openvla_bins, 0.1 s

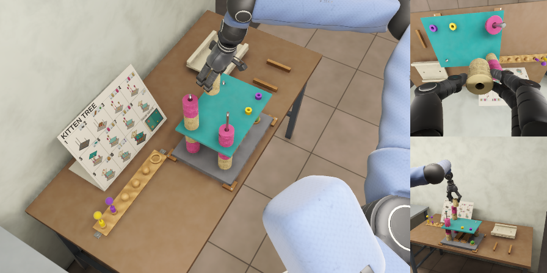R 27 -198 1429, -21 41 89, -62 64 -44, 44, tips 0 -33 175, 15 33 177, -15 35 178. Base. Camera 1501, -1 -56 -83

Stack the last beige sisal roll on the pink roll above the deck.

136 137 114 128 125 124 50 128 128 128 128 128 128 128 128 128 128 128 128
